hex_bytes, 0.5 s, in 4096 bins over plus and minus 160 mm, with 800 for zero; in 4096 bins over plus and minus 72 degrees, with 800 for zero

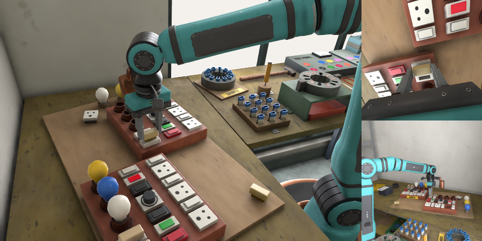R -73 473 644, 0 100 0, -83 0 -55, 45. Base. Camera 568, 2 56 83, 100 -3 0

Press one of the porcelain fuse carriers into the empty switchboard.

8047FD8FD800800800AFF800800800
